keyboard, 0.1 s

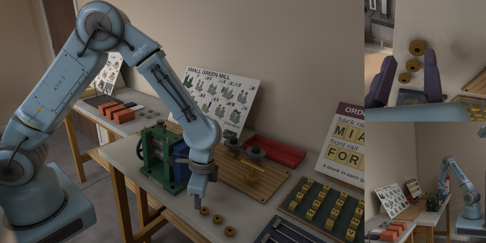R 47 464 510, 0 100 0, 26 0 96, 38. Base. Camera 1369, 0 42 91, 100 1 0

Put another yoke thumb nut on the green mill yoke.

> d3 f5 s1
